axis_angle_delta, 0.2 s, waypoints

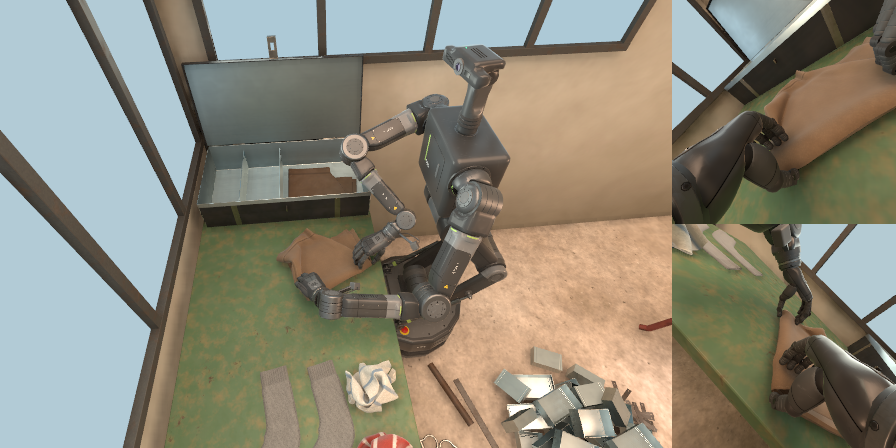R 296 152 822, 24 9 -97, 92 31 25, 45, tips 14 17 124, 22 78 125, 4 77 125, -12 78 122, -28 80 109. L 502 242 823, 11 -24 -96, -40 88 -26, 46, tips 15 -17 125, 21 -78 126, 4 -78 125, -13 -78 122, -28 -80 109. Base. Camera 489 870 1933, -7 -64 -77, -99 11 0

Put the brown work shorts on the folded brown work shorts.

right position: 0.0 -0.1 -0.4; rotation: -0.98 0.11 -0.13 0.2; gripper: 4.8; thumb: 0.1 -0.3 0.1; index: -0.1 -0.2 0.0; middle: 0.0 -0.1 0.0; ring: 0.0 -0.2 0.0; little: 0.0 -0.1 0.0
left position: -0.1 -0.1 -0.5; rotation: -0.95 0.30 -0.13 0.4; gripper: 4.7; thumb: 0.0 0.1 0.0; index: 0.0 0.2 0.0; middle: 0.0 0.2 0.0; ring: 0.0 0.2 0.0; little: 0.0 0.2 0.0
base: 0.0 0.0 0.0
